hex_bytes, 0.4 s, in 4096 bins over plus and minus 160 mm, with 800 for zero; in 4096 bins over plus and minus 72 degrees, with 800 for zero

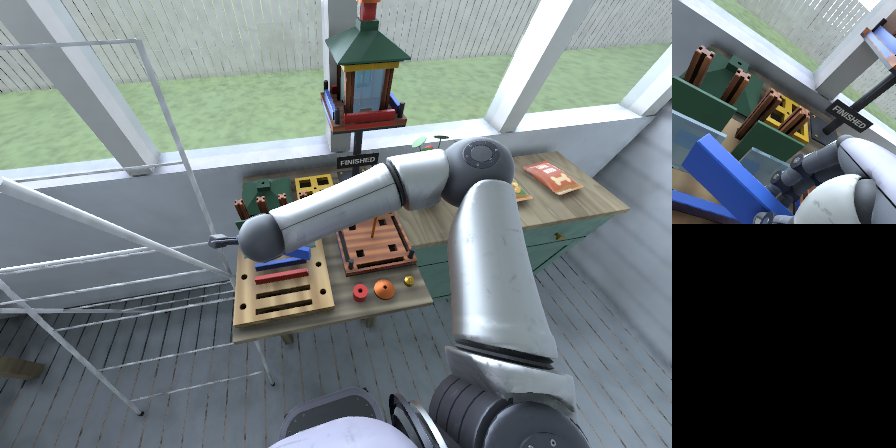R -125 459 313, -17 98 5, 21 -1 98, 7, tips 13 28 104, 19 48 106, 6 48 105, -8 35 47. Base. Head -15 51. Camera 1440, 0 78 63, 100 0 0

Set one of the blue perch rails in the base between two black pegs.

804AEF6317A88009B8FFF80080080080080080080080080080080D7F7800800800800800
